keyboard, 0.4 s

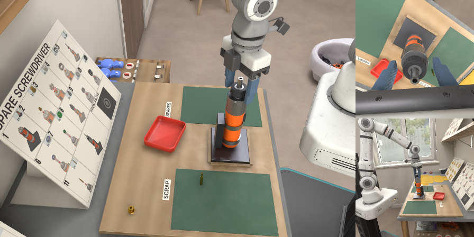R 148 517 631, 0 100 -1, 52 -1 -85, 62. Camera 734, 1 70 72, 100 -1 0

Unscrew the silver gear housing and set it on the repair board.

> f26 x40
